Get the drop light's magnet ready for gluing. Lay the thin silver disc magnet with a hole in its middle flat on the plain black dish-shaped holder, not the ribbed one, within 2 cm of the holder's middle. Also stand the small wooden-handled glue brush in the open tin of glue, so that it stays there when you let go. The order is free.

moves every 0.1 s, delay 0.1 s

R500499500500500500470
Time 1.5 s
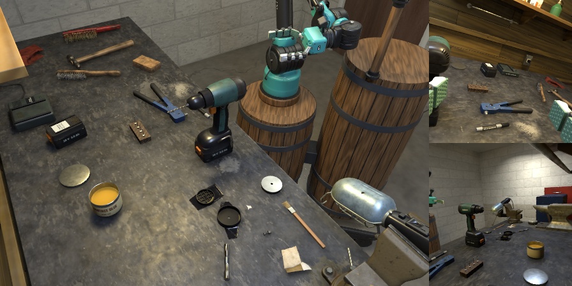C544 R555638506402507482482489598116

R500502495498501498500
R500505488496503496500
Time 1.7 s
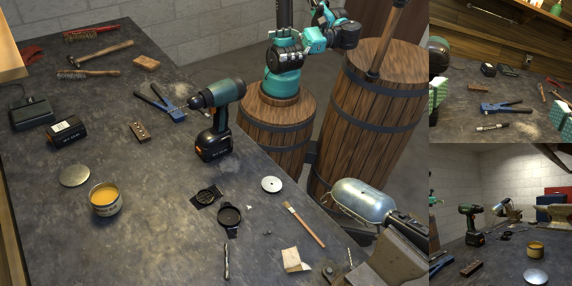C544 R555638506402508483482490598116

R499509480494506493500
R498512475491508490500
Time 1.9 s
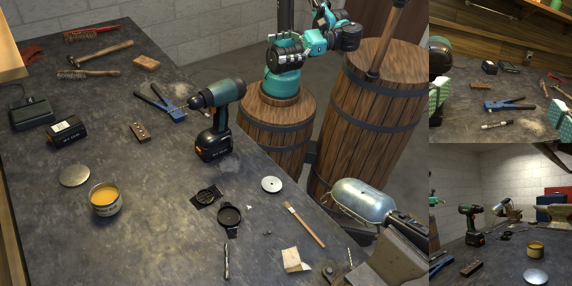C544 R554640502402512486486495599102

R499513473489509488500
R499512474489509488500
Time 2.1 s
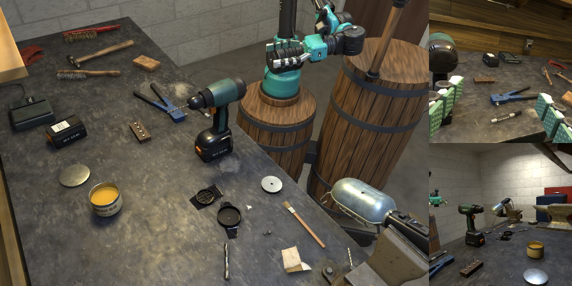C544 R554643496402519492493504600086

R499512475489509488500
R499512476488509487500
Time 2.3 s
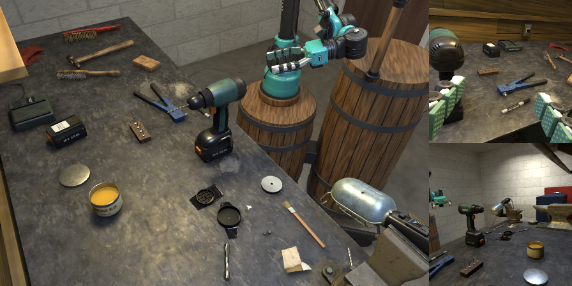C544 R553646490404527497500513599086

R499511477488509487500
R499510478489509488500
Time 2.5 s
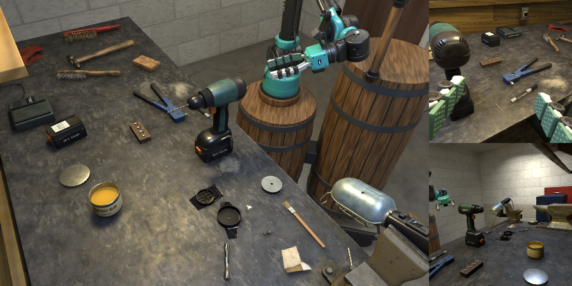C544 R553648485407536501509521597086

R500510479489509488500
R499511479489509487500
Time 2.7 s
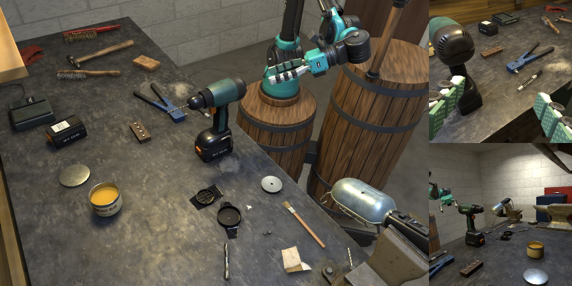C544 R553651481410544504518528594086

R499510479488509487500
R499510480488509488500
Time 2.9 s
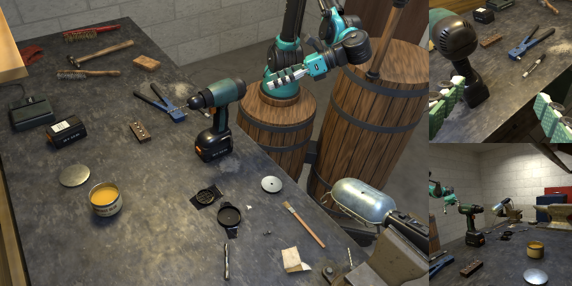C544 R552653476415553506528534590086

R500510481489509488500
R500510480489509488500
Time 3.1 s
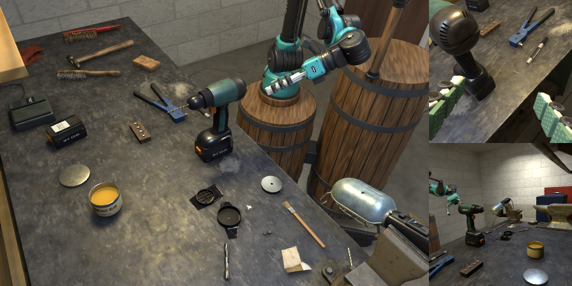C544 R552656472421561507537538585086

R500510480488509488500
R500510480488509488500
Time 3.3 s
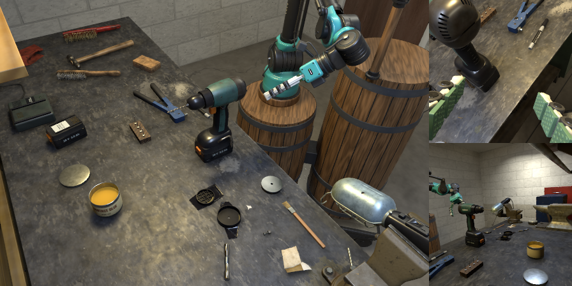C544 R552658467427568507546542578086

R500509481488509488500
R500509481488509488500
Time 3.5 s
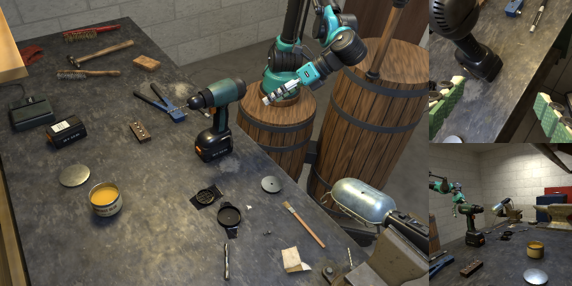C544 R552661463434575506556543571086

R500510481488509488500
R499510481488509487500
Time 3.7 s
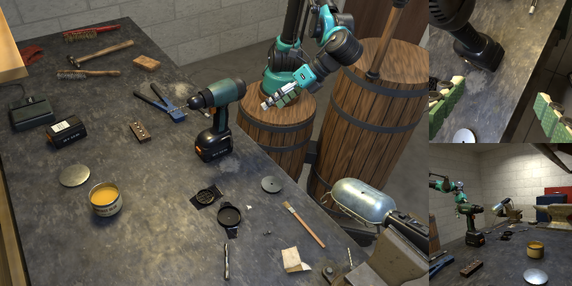C544 R552662459439579504562544565086

R500510481489509487500
R500510481489509488500
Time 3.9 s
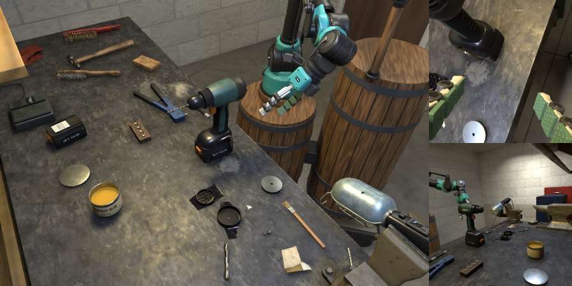C544 R551665454449586501573542554086

R500510480488509488500
R500511480488509488500
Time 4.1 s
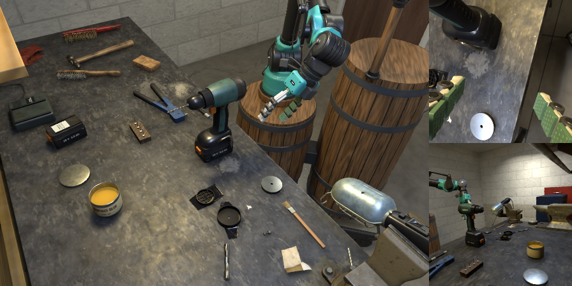C544 R551668449457590497580540546086

R500511480488510488500
R500511480488510488500
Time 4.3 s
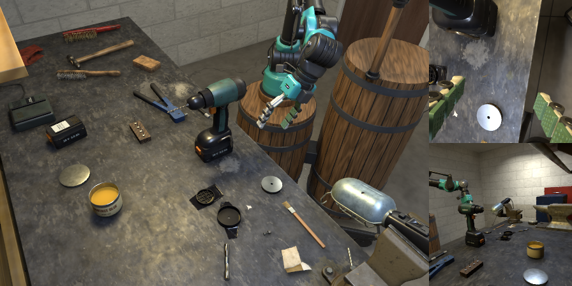C544 R551671445465593492586536536086

R499512480488509488500
R500513480488509488500
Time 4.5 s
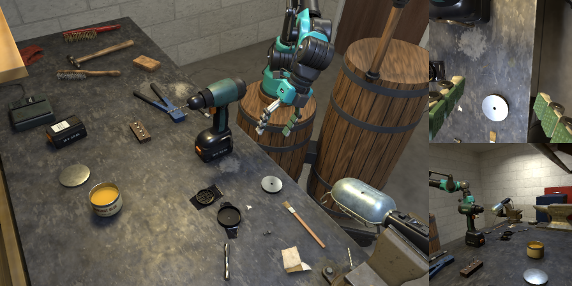C544 R551674440472595486591531527086

R500514480488509488500
R500515480488509488500
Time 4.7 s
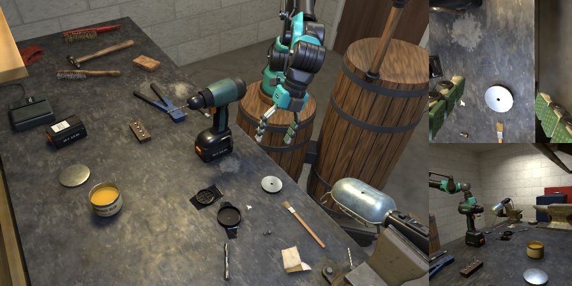C544 R551676437478596481594526520086

R500517480488509488500
R500519480488509488500
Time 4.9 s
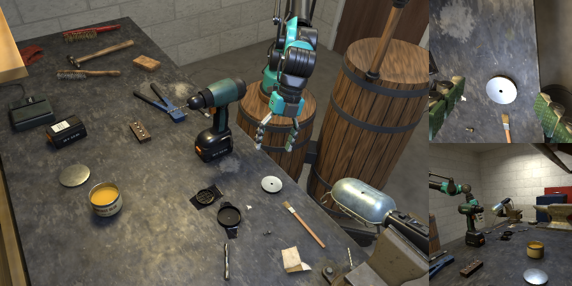C544 R550681431486595472598517509086

R500520482489509489500
R500520485491508490500
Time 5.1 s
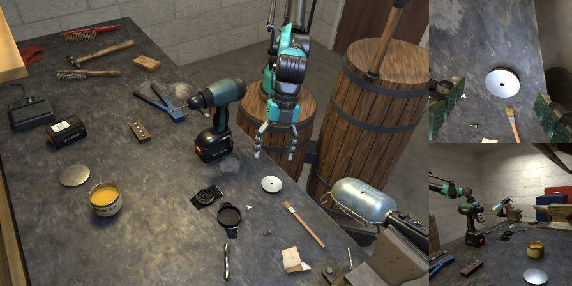C544 R550686427492593465600509501086

R500517490493506492500
R500513494494504495500
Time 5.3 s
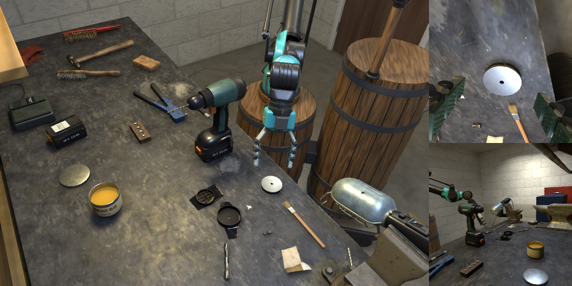C544 R550689425495592462600504497086

R500507497496502497500
R501502500
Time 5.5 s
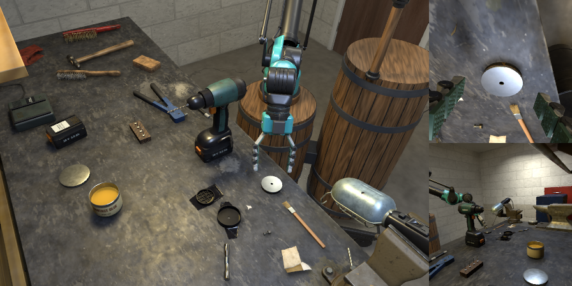C544 R550692423498591458600500494086

hold
hold
